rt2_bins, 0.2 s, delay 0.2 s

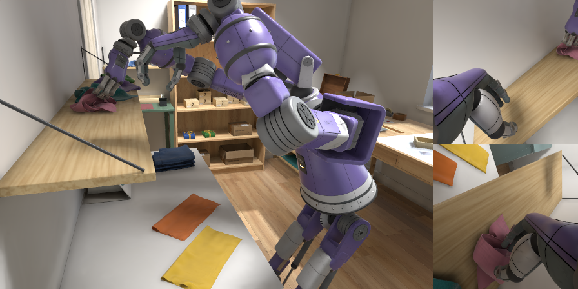R 693 -197 1278, 64 -31 -71, -3 91 -42, 36, tips 15 22 124, 21 72 126, 4 73 126, -13 73 122. L 541 151 1353, 26 -4 -96, -95 16 -26, 38, tips 15 -20 124, 21 -73 125, 4 -73 125, -13 -74 122. Base. Camera 604 884 1460, -26 -91 -33, -96 27 2

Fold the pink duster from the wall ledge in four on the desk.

0 131 127 125 128 128 128 158 128 128 128 128 128 128 128 128 128 128 128 128 128 128 128 128 128 128 155 128 128 128 128 128 128 128 128 128 128 128 128 128 128 128
